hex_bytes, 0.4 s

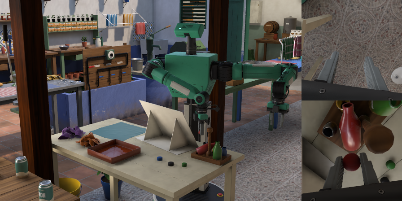R 292 728 2187, 0 100 1, 12 1 -99, 28. L 714 658 2120, 0 100 1, 82 0 -58, 44. Base. Camera 887, 0 24 97, 100 1 0

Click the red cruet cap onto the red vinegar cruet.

77C8517A4800800800FDD800800800800800800999800800800
